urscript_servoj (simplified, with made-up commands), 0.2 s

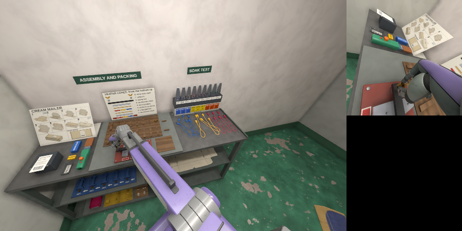R joints 0 86 80 17 -53 -29, 705 58 889, 0 0 -100, 92 39 0, 0, tips 15 37 122, 16 64 122, 7 34 76, -8 30 69, -17 31 62. Torso joints 626. Base. Camera 21 114 1618, 59 -52 -62, -66 -75 0
servoj([0.0016, 1.5061, 0.080, 0.3039, -0.9240, -0.5102])
rq_move(255)
set_thumb([0.015, 0.037, 0.122])
set_index([0.016, 0.064, 0.122])
set_middle([0.007, 0.034, 0.076])
set_ring([-0.008, 0.030, 0.069])
set_little([-0.017, 0.031, 0.062])
set_torso([0.626])
set_base([0.000, 0.000, 0.0000])

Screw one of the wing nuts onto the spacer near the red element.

servoj([0.0001, 1.4993, 0.079, 0.2979, -0.9152, -0.5002])
rq_move(254)
set_thumb([0.015, 0.041, 0.121])
set_index([0.016, 0.060, 0.122])
set_ring([-0.009, 0.029, 0.068])
set_little([-0.016, 0.032, 0.063])
set_base([0.000, 0.000, 0.0001])
